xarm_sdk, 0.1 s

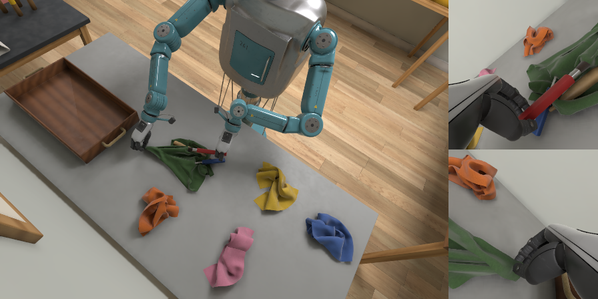R 684 -145 829, 14 0 -99, 99 0 14, 0, tips 16 42 122, 21 56 124, 5 57 124. L 507 143 866, 0 0 -100, -95 -31 0, 12, tips 17 -31 124, 21 -59 125, 4 -57 125. Base. Camera 949 357 1792, -44 -20 -87, -60 79 12
right.set_servo_cartesian([684.1, -145.1, 829.3, 172.2, -0.2, 90.3])
right.set_gripper_position(0)
right.move_thumb(16.3, 42.5, 122.4)
right.move_index(21.0, 56.1, 124.3)
right.move_middle(4.6, 56.9, 123.6)
left.set_servo_cartesian([507.1, 143.2, 866.3, 180.0, 0.0, -71.6])
left.set_gripper_position(108)
left.move_thumb(16.9, -30.7, 124.1)
left.move_index(21.2, -59.1, 125.1)
left.move_middle(3.8, -56.7, 124.8)
base.move(0.0, 0.0, 0.0)

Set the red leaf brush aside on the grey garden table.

right.set_servo_cartesian([684.4, -145.7, 829.3, 172.2, -0.2, 90.2])
right.set_gripper_position(3)
right.move_thumb(16.6, 47.5, 120.4)
right.move_index(20.6, 51.1, 122.4)
right.move_middle(4.6, 56.0, 123.2)
left.set_servo_cartesian([503.1, 149.2, 867.3, 179.9, 0.1, -71.7])
left.set_gripper_position(0)
left.move_thumb(17.4, -50.0, 117.2)
left.move_index(20.0, -46.3, 120.2)
left.move_middle(4.2, -51.2, 122.3)
base.move(0.0, -0.1, 0.0)
